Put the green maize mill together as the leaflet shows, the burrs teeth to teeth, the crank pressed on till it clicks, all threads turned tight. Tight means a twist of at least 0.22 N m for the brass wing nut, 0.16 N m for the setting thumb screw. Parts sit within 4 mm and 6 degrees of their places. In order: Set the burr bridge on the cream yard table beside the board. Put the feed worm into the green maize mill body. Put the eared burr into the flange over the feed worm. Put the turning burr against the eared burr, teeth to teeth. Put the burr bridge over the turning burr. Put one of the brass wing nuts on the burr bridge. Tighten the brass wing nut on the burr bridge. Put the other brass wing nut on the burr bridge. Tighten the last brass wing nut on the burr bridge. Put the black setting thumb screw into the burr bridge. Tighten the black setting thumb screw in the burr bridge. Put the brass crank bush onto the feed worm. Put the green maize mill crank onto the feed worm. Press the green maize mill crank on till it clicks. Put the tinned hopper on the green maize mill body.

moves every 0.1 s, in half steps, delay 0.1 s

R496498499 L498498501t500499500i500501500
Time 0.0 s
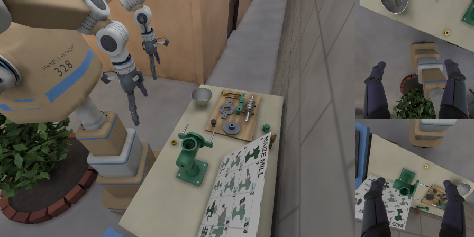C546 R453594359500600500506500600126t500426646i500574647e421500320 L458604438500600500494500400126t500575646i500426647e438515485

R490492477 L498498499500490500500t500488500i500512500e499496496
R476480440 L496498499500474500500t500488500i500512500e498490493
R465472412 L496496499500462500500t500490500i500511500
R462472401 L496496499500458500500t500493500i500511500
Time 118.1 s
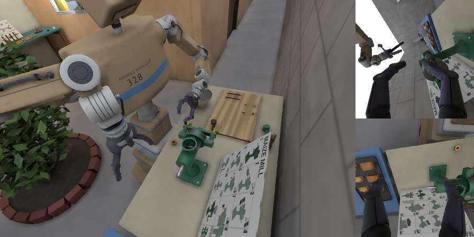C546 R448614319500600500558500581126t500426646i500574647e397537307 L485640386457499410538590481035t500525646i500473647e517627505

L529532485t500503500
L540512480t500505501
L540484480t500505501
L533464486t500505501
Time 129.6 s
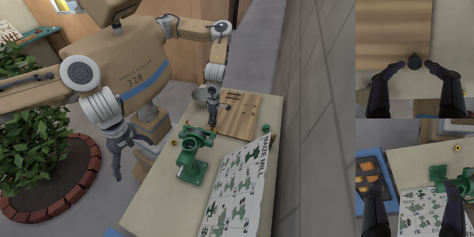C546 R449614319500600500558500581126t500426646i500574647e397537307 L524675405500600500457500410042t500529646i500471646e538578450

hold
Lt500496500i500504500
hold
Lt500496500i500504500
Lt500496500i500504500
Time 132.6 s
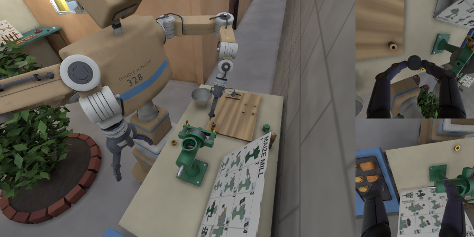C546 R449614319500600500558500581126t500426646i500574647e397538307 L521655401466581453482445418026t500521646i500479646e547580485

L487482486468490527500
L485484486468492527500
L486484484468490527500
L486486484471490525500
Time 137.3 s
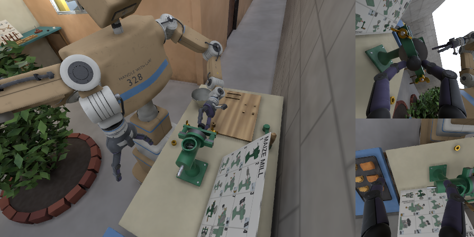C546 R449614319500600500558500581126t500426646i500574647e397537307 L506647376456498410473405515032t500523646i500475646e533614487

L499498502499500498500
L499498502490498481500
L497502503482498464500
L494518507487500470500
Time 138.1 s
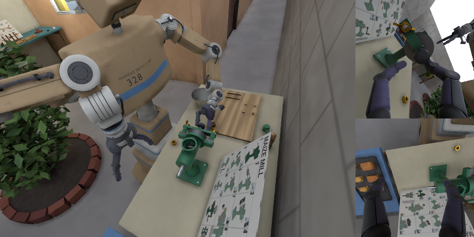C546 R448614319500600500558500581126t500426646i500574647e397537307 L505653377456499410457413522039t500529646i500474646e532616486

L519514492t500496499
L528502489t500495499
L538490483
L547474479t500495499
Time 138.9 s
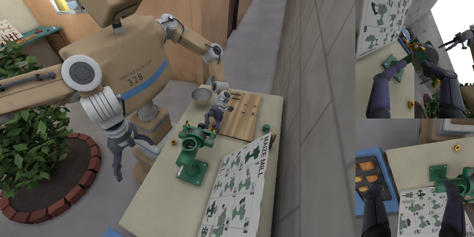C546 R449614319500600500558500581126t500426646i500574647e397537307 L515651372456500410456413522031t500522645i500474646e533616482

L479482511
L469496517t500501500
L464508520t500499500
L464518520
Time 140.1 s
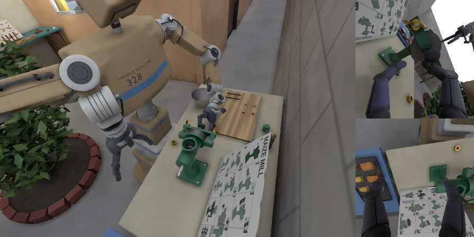C546 R448614319500600500558500581126t500426646i500574647e397537307 L507657375455500411456413522029t500520644i500474646e530619483

L538460481t500506502
L520456487t500510503
L501460496t500512503
L477460510t500511503
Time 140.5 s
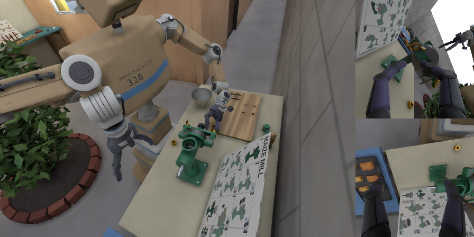C546 R449614319500600500558500581126t500426646i500574647e397537307 L514651372456500410456413522030t500521645i500474646e533616482

L460466520t500507502
L457480522t500504501
L471496515t500499499
L485502509t500497499
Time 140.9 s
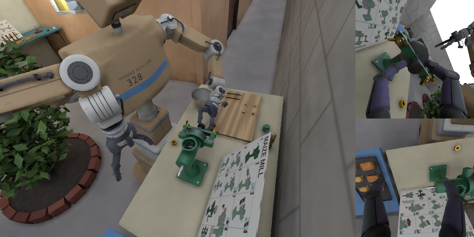C546 R448614319500600500558500581126t500426646i500574647e397537307 L507646375456500410456413521039t500530647i500474646e535613486

L493500504
Lt500498500
hold
L499502504
L495518505
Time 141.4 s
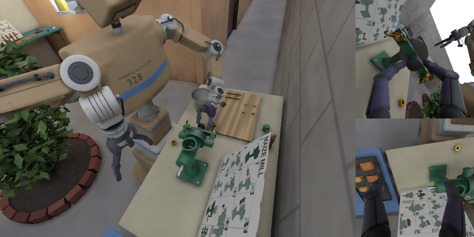C546 R449614319500600500558500581126t500426646i500574647e397537307 L506647376456500410457413522036t500527646i500474646e534613487

L490536506
L490540506
L497532503
L509522498t500496499
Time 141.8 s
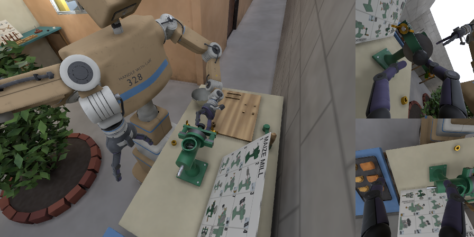C546 R448614319500600500558500581126t500426646i500574647e397537307 L505653376456499410457413522039t500530647i500474646e532617486

L519514492t500496499
L528502487t500495499
L538490483t500494499
L547472479t500495499
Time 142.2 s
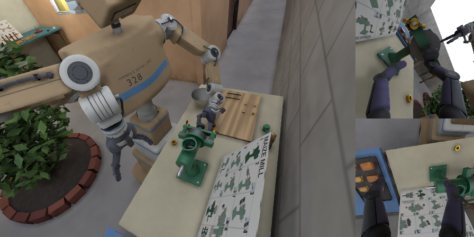C546 R448614319500600500558500581126t500426646i500574647e397537307 L506657376455500411457413522038t500528646i500474646e530619483

L547456479t500502500
L522456487t500509502
L501460496t500510502
L486468505t500509502
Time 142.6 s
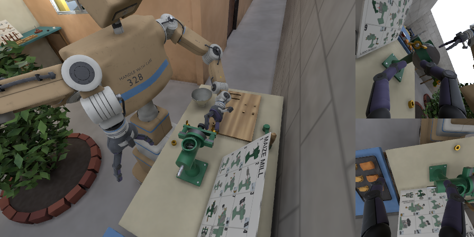C546 R449614319500600500558500581126t500426646i500574647e397537307 L514653372456500410456413522029t500520644i500474646e532616481

L479480511
L469496517t500503501
L464508520
L464518520
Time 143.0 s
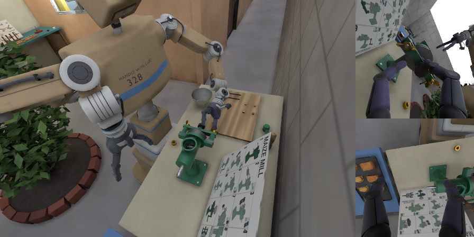C546 R448614319500600500558500581126t500426646i500574647e397537307 L512648373456500410456413522038t500529646i500474646e534614484

L469524515t500496500
L481528510t500494499
L493528504t500493499
L509520498t500494499
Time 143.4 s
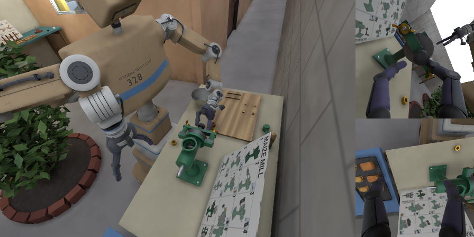C546 R448614319500600500558500581126t500426646i500574647e397537307 L505653376456500410457412522040t500531647i500474646e532617486

L519514492t500494499
L528502487
L538490483t500495499
L545472479
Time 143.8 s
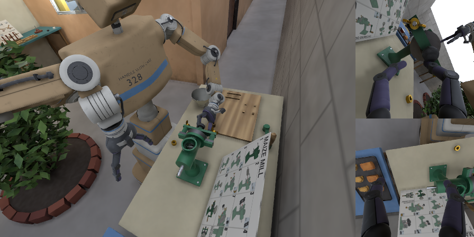C546 R448614319500600500558500581126t500426646i500574647e397537307 L506658376455500411457413522035t500526646i500474646e530619483

L542458480t500504501
L520456489t500510502
L501460496t500511502
L486468505t500510502
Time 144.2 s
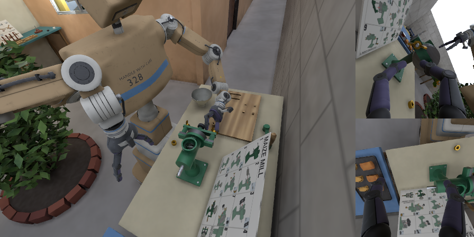C546 R449614319500600500558500581126t500426646i500574647e397537307 L514653372456500410456413522029t500520644i500474646e532616481

L479482511t500507502
L469496515
L464506520
L464518520t500499500
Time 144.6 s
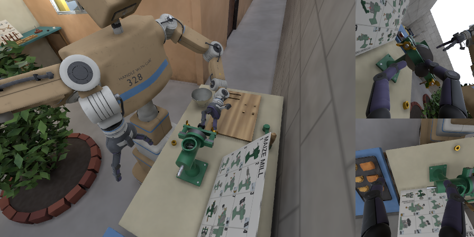C546 R449614319500600500558500581126t500426646i500574647e397537307 L510648373456500410456413522040t500531647i500474646e534614484

L469524517t500496499
L481526510t500494499
L495526503t500494499
L507522498t500494499
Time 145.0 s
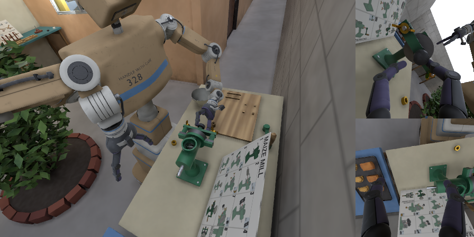C546 R448614319500600500558500581126t500426646i500574647e397537307 L504653376456500410457413522040t500531647i500474646e532617486

L519514492
L528502487t500494499
L538490483
L547472479t500495499
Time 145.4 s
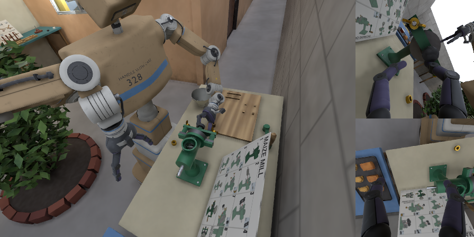C546 R448614319500600500558500581126t500426646i500574647e397537307 L505657375455500411457413522038t500529647i500474646e530619483

L547456479
L520456487t500509502
L501458496t500511502
L475460510t500509502
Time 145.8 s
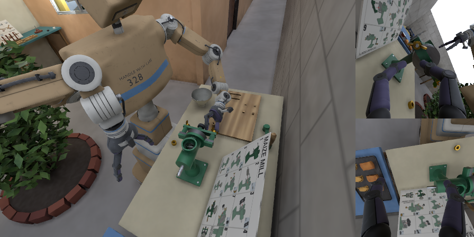C546 R449614319500600500558500581126t500426646i500574647e397537307 L514652372456500410456413522029t500519644i500474646e532616481

L460464520t500507502
L459480522t500504501
L471496517t500501500
L483504510t500498499
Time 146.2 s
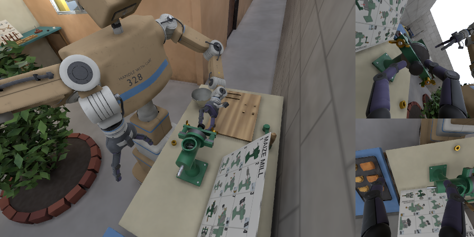C546 R448614319500600500558500581126t500426646i500574647e397537307 L509646374456500410456413521038t500529646i500474646e534613486

hold
Lt500498500
hold
L498500501
L495518505
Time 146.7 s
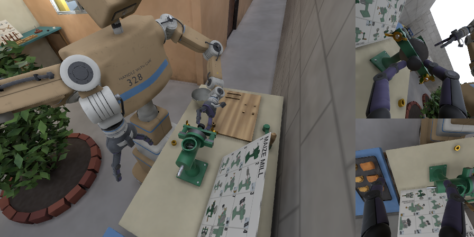C546 R449614319500600500558500581126t500426646i500574647e397537307 L506647375456500410457413522036t500527646i500474646e534614487

L492536506
L492538506
L497532503
L509522498t500496499
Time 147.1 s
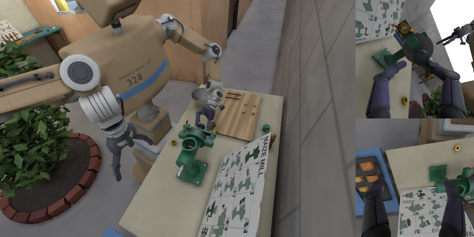C546 R448614319500600500558500581126t500426646i500574647e397537307 L504653376456499410457413522039t500530647i500474646e532617486

L519514492t500495499
L528502487
L538490483t500494499
L545472479
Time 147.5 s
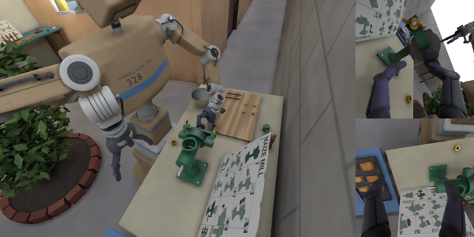C546 R448614319500600500558500581126t500426646i500574647e397537307 L506657375455500411457413522037t500528646i500474646e530619483

L545456479
L520456487t500509502
L501458496t500511503
L475460510t500510502
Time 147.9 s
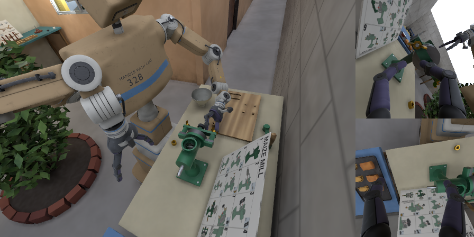C546 R449614319500600500558500581126t500426646i500574647e397537307 L514653372456500410456413522028t500519644i500474646e532616481

L460464520
L459480522t500504501e510490519
L471496517t500500501
L485502509t500498500
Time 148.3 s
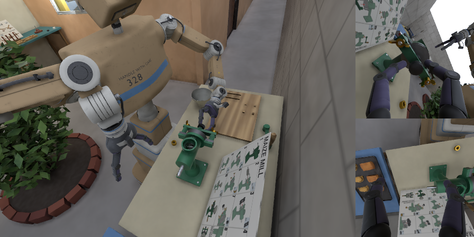C546 R448614319500600500558500581126t500426646i500574647e397537307 L508646374456500410456413521039t500529646i500474646e535613486

L493500504t500497499
hold
hold
L495518505
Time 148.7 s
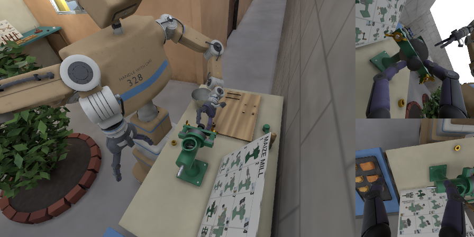C546 R449614319500600500558500581126t500426646i500574647e397538307 L506647375456500410457413521036t500527646i500474646e535613486

L490536506
L490540506
L495532503t500497500
L509524498
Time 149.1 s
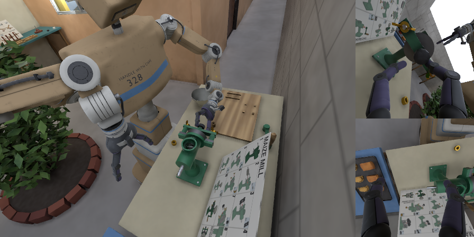C546 R448614319500600500558500581126t500426646i500574647e397538307 L504653376456499410457413522039t500530646i500474646e532616485

L519514492t500496499
L528502487t500496499
L538490483
L552478476
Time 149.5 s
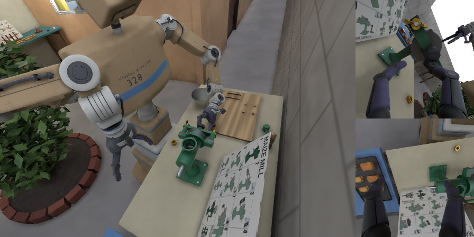C546 R448614319500600500558500581126t500426646i500574647e397538307 L506658375455500411457413522034t500525646i500474646e531619483

L554470475
L525460484t500509502
L498450499t500505501
L471450515
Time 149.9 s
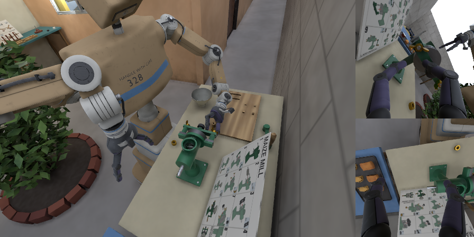C546 R449614319500600500558500581126t500426646i500574647e397538307 L515653371456499410457413522033t500524645i500474646e532616479

L454462525
L454482525
L468498519
L483504510
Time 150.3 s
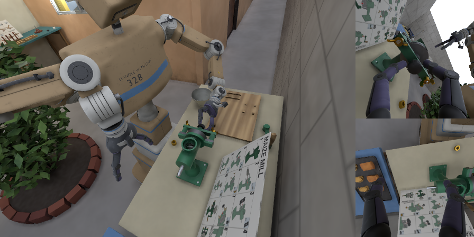C546 R449614319500600500558500581126t500426646i500574647e397538307 L507646375456500410456413521036t500527646i500474646e535613486

hold
hold
hold
L499498502519500538500t500498500i500503500
L499498502538500578500t500494499i500509498
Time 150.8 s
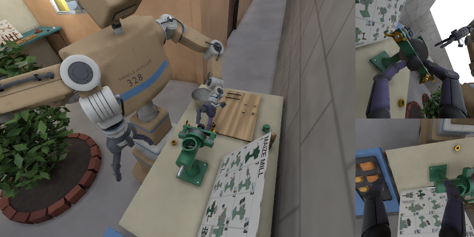C546 R449614319500600500558500581126t500426646i500574647e397538307 L506647375456500410457413522036t500527646i500474646e535613486

L499498502547500597500t500499500i500500501
L499496502547500599500t500502500
L498496501547500597500i500497501
L498498501549500599500
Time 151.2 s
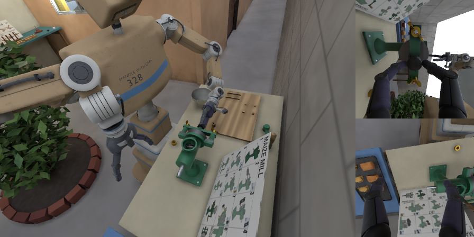C546 R449614319500600500558500581126t500426646i500574647e397538307 L506647375456499410515401494033t500525646i500476647e532616489

L499498502549500597500
L499498502549500599500
L499498502549500599500
L499496502547500599500
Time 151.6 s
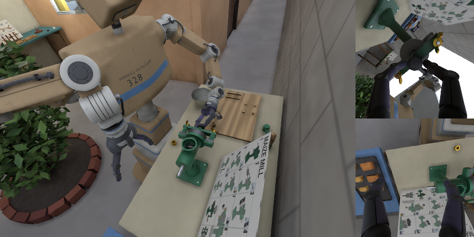C546 R449614319500600500558500581126t500426646i500574647e397538307 L506647375457500410573441465036t500526646i500474647e530619490

L499496502547502599500
L498498501549502599500i500500499
L498498501547500597500e490510499
L499498502549500599500
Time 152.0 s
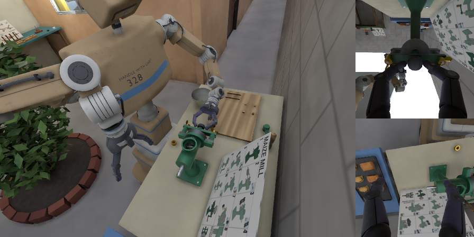C546 R449614319500600500558500581126t500426646i500574647e397538307 L506647375456500410589515456036t500526646i500474647e527623491

L499498502547500597500
L499496502547500599500
L498496501547500599500
L498498501549502599500
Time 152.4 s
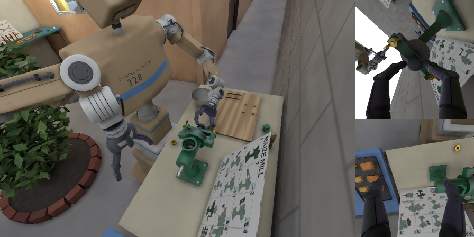C546 R449614319500600500558500581126t500426646i500574647e397538307 L506647375457500410554580474035t500526646i500474646e524625492

L498498501547502599500
L499496502547500597500
L499498502549500599500
L499496502549500599500
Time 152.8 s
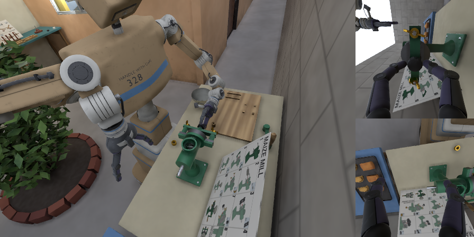C546 R449614319500600500558500581126t500426646i500574647e397538307 L506647375456500410488599506036t500526646i500474646e520629491

L499498502547500599500
L499496502547500599500
L498498501547502599500
L498496501544502594500
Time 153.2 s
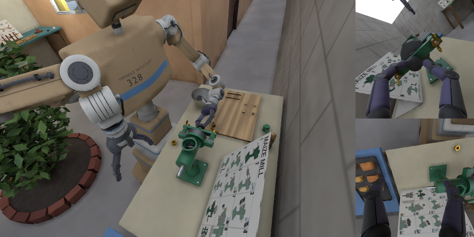C546 R449614319500600500558500581126t500426646i500574647e397538307 L506647375457500410429561534036t500526646i500474646e516632490

L499498502530500559500
L499498502512500524500
hold
hold
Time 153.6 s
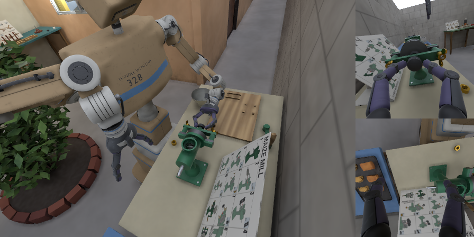C546 R449614319500600500558500581126t500426646i500574647e397538307 L506647375456500410411517543036t500526646i500474646e513634489

Lt500496500i500504500
hold
Lt500496500i500504500
Lt500496500i500499500
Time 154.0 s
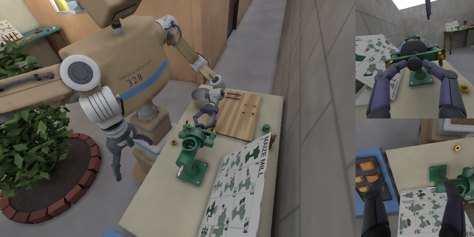C546 R449614319500600500558500581126t500426646i500574647e397538307 L506647375456500410411516543029t500523646i500477646e513634488

Lt500496499i500506498
Lt500487495i500521492
Lt500478491i500534485
Lt500476489i500536482
L499498504496500493500t500475489
L499498504481500460500e513490505
L499498504464500424500
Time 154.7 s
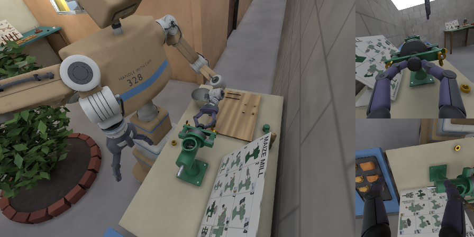C546 R449614319500600500558500581126t500426646i500574647e397538307 L506647375456499410412521543025t500520645i500479645e514634488

L499496504453500403500t500476489
L499496504450500398500
L499496504450500398500
L499496504450500398500
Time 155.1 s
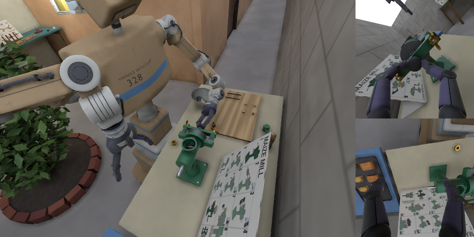C546 R449614319500600500558500581126t500426646i500574647e397537307 L506647375456500410440575529025t500520645i500479645e517631490

L499496504451500401500
L499496504450500398500
L499496504450500400500
L499494504450500398500
